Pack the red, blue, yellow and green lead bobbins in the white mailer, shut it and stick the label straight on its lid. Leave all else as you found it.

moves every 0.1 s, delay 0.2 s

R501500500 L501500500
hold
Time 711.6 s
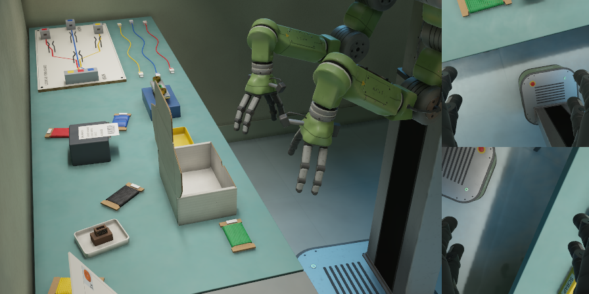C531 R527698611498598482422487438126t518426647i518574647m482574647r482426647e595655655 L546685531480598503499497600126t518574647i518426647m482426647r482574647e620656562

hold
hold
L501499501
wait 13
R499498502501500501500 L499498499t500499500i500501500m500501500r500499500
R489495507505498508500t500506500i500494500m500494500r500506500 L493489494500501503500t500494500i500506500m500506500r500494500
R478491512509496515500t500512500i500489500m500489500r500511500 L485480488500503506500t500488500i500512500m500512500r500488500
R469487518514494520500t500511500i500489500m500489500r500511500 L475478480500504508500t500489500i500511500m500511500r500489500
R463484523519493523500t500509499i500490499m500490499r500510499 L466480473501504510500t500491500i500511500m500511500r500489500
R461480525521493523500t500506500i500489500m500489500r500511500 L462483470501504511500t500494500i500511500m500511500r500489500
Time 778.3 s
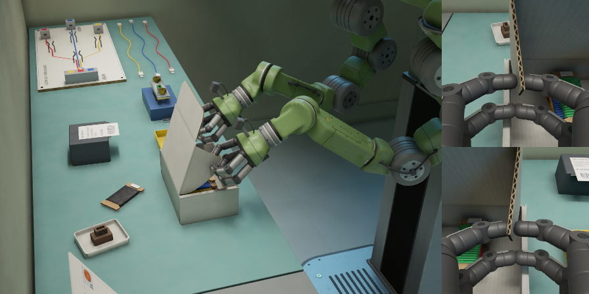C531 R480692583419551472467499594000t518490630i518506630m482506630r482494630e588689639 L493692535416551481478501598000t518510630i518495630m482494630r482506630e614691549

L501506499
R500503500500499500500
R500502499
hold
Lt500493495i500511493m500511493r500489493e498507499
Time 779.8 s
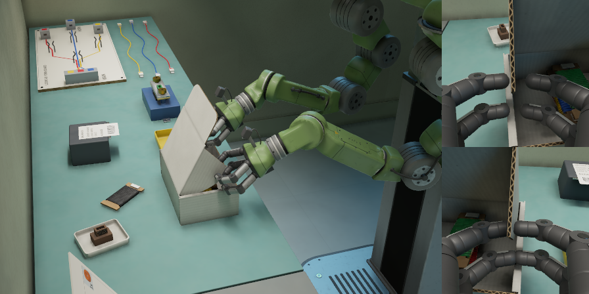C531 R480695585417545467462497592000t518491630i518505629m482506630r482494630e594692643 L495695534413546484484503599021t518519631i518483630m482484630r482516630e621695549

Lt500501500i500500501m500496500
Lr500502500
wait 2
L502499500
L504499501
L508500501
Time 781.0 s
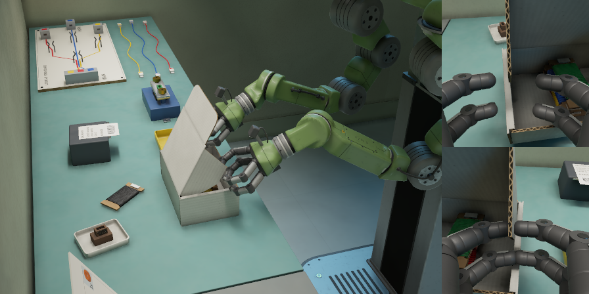C531 R480695585417544467462497592000t518491630i518506630m482506630r482494630e595692643 L501694535413546484484503599039t518527631i518472631m482473631r482528631e626695549

R499503499498500509500 L515461509489511491500
R499503499498500509500 L505461508488512491500
R499502500498500508500 L498462507488512491500
R499501500499500507500 L494461507488512491500
R500501499499499505500 L491462506488512491500e456475498
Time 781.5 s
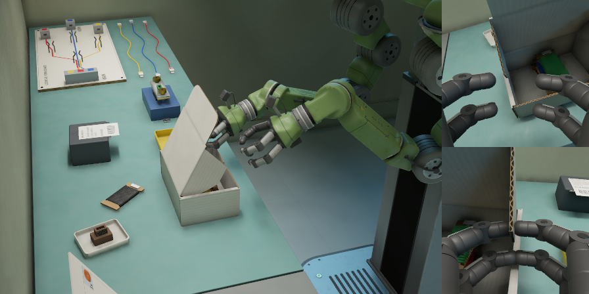C531 R479695585411531466463495593000t518491630i518505630m482506630r482494630e598695646 L511678540416554490501520598039t518527631i518472631m482473631r482528631e625689549

R500501499499499503500e501505501 L488463506489512491500e452474498
L485464505490513491500e447474498
Re500503500 L483467504490513490500e448471498
Re500502500 L481469503489512490500e452467498
R501501500e500503500 L479473503490512491500e456467499
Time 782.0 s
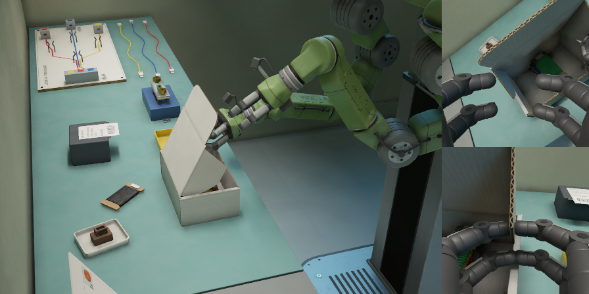C531 R479695585409523465463494593000t518491630i518505630m482506630r482494630e600697646 L505658543425566496528537588039t518527631i518473631m482473631r482528631e601676548

L477478504491513491500
L476483505491513490500
Re500501500 L477487507490513490500e469468503
L477493509491512490500
L476498510491512490500
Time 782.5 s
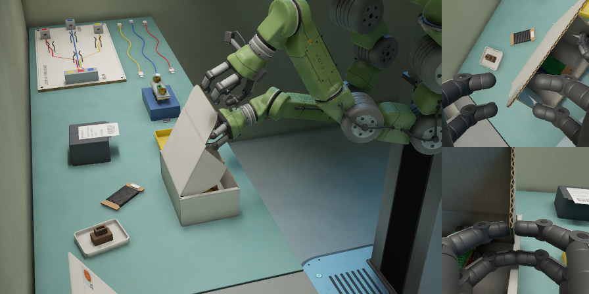C531 R479695585409523465463494593000t518491630i518505630m482506630r482494630e600698646 L493645545438579499556544570039t518527631i518473631m482473631r482528631e579657547

L477503511491512490500
L478507512491512489500
L479511512492511489500
L482514512492511490500
L485517511492510491500
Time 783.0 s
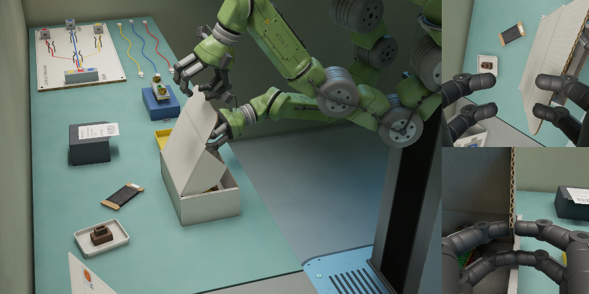C531 R479695585409523465463494593000t518491630i518505630m482506630r482494630e600698646 L481646551456590497579540547039t518527631i518473631m482473631r482528631e564643551

L491518508494509493500
L496517505496507496500
L500511503497504498500
R501501500 L501504501
hold
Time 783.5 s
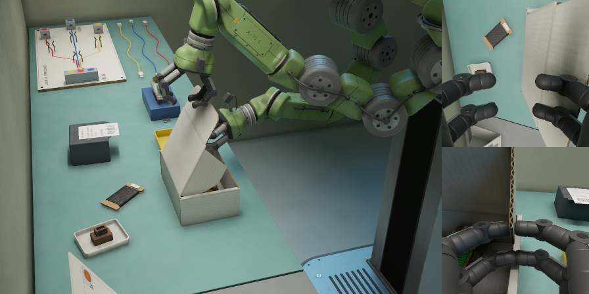C531 R479695585409523465463495593000t518491630i518505630m482506630r482494630e600698646 L474655556470595492591531528039t518527631i518473631m482473631r482527631e556639555

Lt500501500
L503500499
L510506499500498500500
L518512500e516511499
Re500499500 L519513502500499500500e520510500
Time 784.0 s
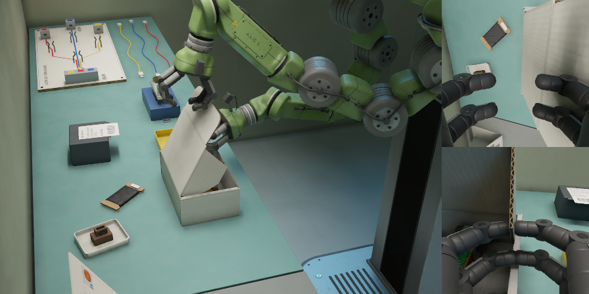C531 R479695585409523465463494593000t518491630i518505630m482506630r482494630e600698646 L475656556471595491591531527038t518527631i518472631m482473631r482527631e556640555

L517513503e518509500
R500498500500497500500e499501499 L516516504500500500500e517511501
R500499500500494500500e499502499 L514518504t500503501e517512501
R500500501500492500500 L510520503500500499500
R499501501500490500500 L506522502500500498500
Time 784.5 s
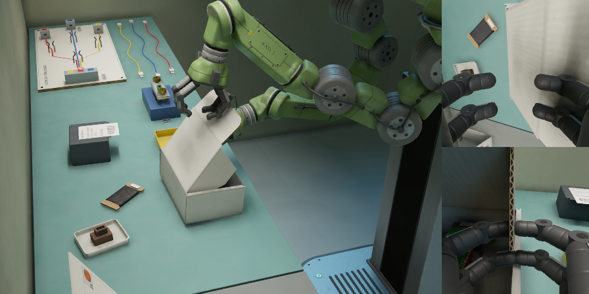C531 R479695584410523462460494591000t518491630i518505630m482506630r482494630e600697647 L483663557471595491591531529037t518526630i518473631m482473631r482527631e565645555

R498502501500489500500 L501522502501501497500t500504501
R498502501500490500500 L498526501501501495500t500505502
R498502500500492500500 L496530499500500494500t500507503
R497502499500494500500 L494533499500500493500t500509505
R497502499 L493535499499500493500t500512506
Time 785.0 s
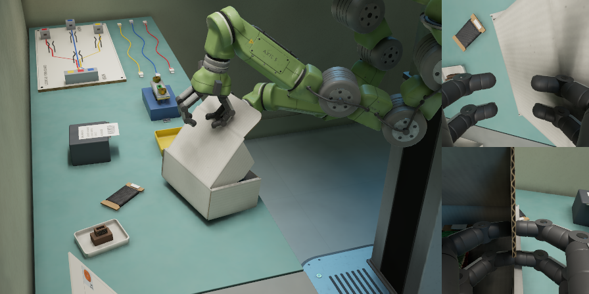C531 R480694585418523447444494583000t518491630i518505630m482505629r482494630e600698646 L485670558477597495593524529033t518522627i518473631m482473631r482527631e567646554

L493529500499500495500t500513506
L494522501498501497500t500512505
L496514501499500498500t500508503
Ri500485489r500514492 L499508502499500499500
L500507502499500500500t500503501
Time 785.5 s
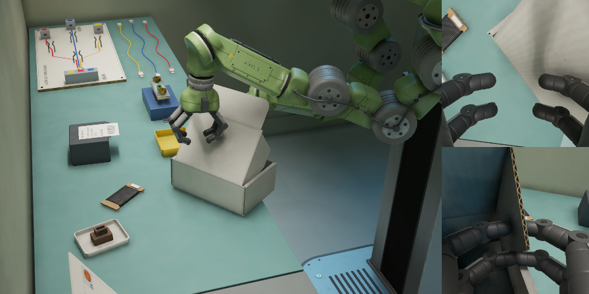C531 R479696584421524444441493580000t518489631i518506632m482505629r482495629e600698645 L482680556491600498595509529043t518531632i518472631m482473631r482527631e561644553

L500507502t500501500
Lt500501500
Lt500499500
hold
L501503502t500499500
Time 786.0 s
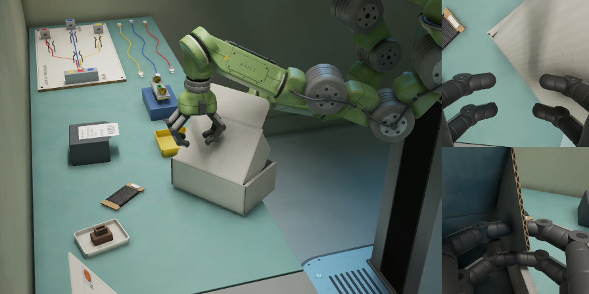C531 R479695584421524444441493580000t518490631i518506632m482505629r482495629e600698645 L482682556493600499595507529043t518532632i518473631m482473631r482527631e559643552

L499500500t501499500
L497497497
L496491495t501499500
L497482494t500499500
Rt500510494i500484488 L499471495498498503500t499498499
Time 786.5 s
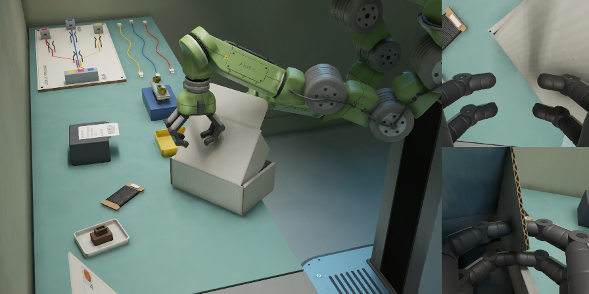C531 R479695584421524444441494580000t518490631i518506632m482505629r482495629e600698645 L481681555492600498595508529041t519529631i518473631m482473631r482527631e559643552

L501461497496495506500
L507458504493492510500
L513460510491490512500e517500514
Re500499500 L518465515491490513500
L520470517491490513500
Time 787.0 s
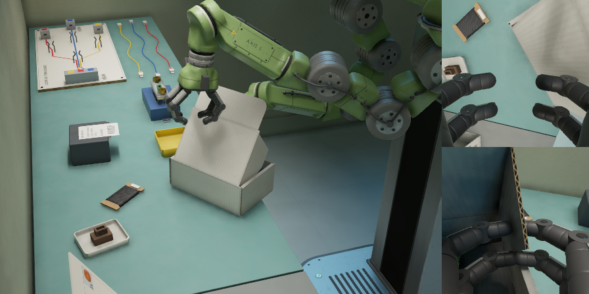C531 R479695584421524444441494581000t518490631i518506632m482505629r482495629e600698645 L481663555482598490591521536039t518527630i518473631m482473631r482527631e561636554

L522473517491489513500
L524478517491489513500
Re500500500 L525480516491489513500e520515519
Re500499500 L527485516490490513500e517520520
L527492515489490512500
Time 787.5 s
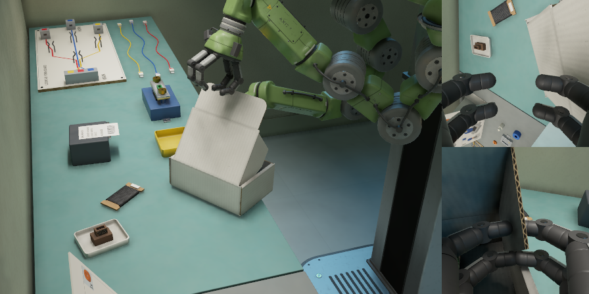C531 R479695584421524444441494581000t518490631i518506632m482505629r482495629e600698645 L492648563462587468573549547039t518527630i518473631m482473631r482527631e573640563

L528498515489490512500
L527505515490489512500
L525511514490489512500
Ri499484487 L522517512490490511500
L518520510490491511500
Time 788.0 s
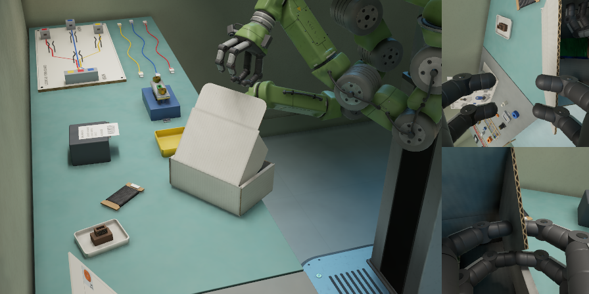C531 R479695584421524444441494581000t518490631i518506632m482505629r482495629e600697645 L506646571451568445549573547039t518527630i518472631m482473631r482527631e584652573

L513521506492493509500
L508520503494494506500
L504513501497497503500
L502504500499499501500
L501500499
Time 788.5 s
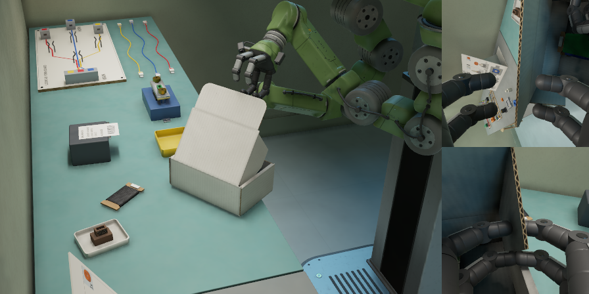C531 R479695584421524444441494581000t518490631i518506632m482505629r482495629e599697645 L513655575450551430530586541039t518527630i518473631m482473631r482527631e593664575

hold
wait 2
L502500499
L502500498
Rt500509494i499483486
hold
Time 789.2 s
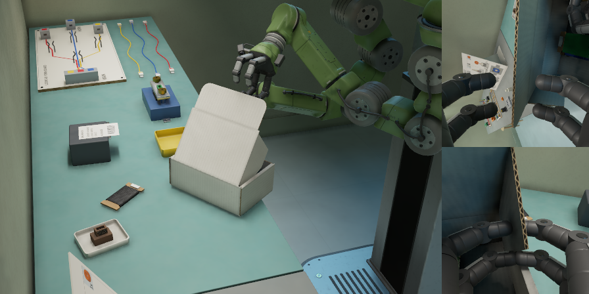C531 R479695584421524444441494581000t518490631i518506632m482505629r482495629e600697645 L513656575450550429529586541039t518527630i518472631m482473631r482527631e593665575

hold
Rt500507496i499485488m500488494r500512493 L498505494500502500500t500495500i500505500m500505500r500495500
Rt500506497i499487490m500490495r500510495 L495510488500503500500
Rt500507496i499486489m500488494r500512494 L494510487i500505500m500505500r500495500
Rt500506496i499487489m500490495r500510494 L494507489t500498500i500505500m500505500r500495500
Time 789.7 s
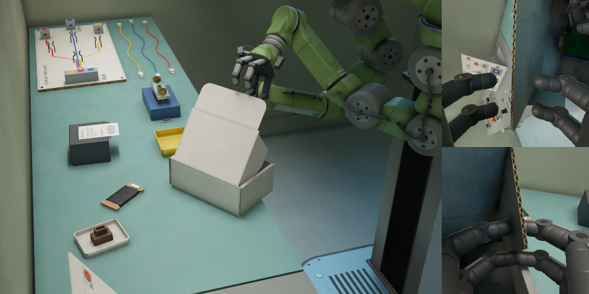C531 R479695585421524444441494581000t518490631i518506632m482505629r482495629e599697645 L512658573449550430530586540034t518525630i518475631m482475631r482525631e593666574

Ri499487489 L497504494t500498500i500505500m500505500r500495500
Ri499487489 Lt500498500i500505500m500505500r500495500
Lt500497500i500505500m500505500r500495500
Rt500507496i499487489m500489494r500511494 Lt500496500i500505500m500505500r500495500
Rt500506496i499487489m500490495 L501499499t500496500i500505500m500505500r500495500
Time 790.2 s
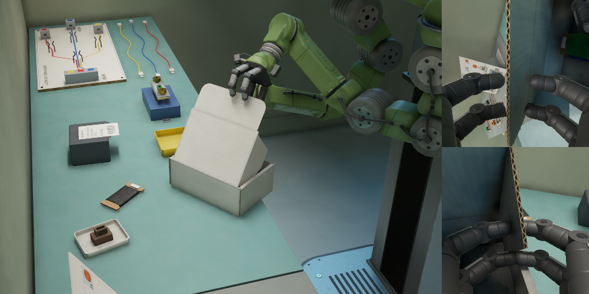C531 R479695584421524444441494581000t518490631i518506632m482505629r482495629e599697645 L509660569448550431530586540023t518521631i518482631m482482630r482518631e594668572

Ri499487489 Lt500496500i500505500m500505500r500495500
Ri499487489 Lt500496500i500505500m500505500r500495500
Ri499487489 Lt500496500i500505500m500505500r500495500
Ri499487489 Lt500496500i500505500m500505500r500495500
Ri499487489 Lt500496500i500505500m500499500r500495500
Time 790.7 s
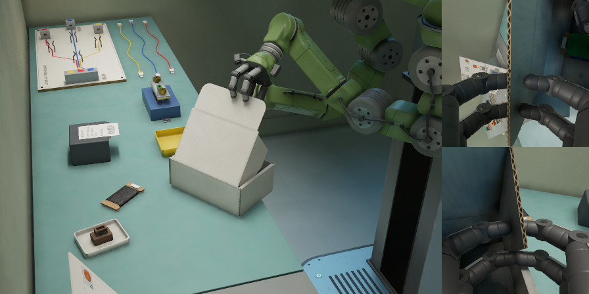C531 R479695584421524444441494581000t518490631i518506632m482505629r482495629e600697645 L509660569448550431530586540009t518515631i518489631m482489631r482511631e594668572

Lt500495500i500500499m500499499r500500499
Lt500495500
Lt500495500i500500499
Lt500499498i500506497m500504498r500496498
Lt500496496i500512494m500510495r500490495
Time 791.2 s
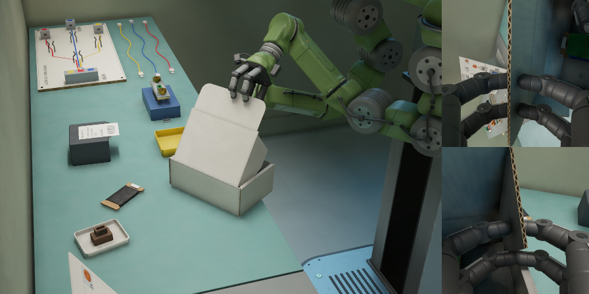C531 R479695584421524444441494581000t518490631i518506632m482505629r482495629e599697645 L509660569448550431530586540002t518508631i518490631m482489631r482509631e594668572

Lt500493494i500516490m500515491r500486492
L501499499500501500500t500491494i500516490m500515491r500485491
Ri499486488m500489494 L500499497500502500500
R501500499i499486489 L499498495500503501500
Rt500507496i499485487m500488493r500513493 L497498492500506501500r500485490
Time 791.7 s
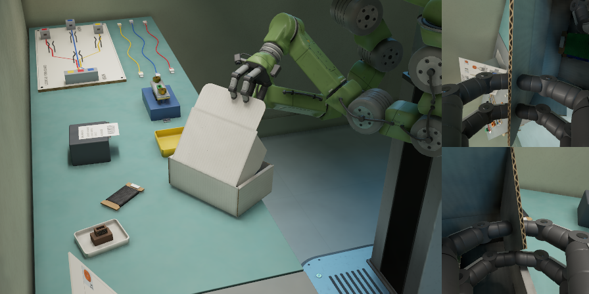C531 R479695584421524444441494581000t518490631i518506632m482505629r482495629e599697645 L509660569448551432531586540000t518508630i518492631m482491630r482508630e594668571

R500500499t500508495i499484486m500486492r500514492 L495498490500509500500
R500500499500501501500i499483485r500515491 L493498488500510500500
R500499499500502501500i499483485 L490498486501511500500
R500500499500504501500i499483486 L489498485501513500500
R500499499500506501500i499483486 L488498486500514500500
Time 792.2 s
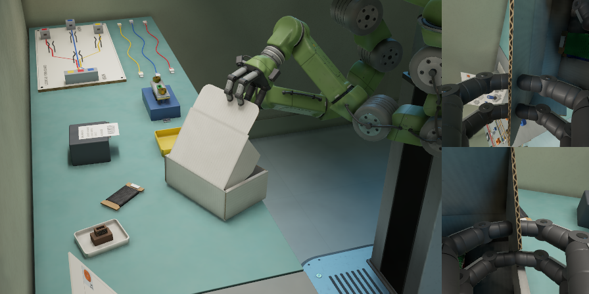C531 R478695584420524444442495581000t518491631i518506631m482505629r482494629e599697645 L506660565438552441538585536000t518508630i518492631m482491630r482508630e597671567

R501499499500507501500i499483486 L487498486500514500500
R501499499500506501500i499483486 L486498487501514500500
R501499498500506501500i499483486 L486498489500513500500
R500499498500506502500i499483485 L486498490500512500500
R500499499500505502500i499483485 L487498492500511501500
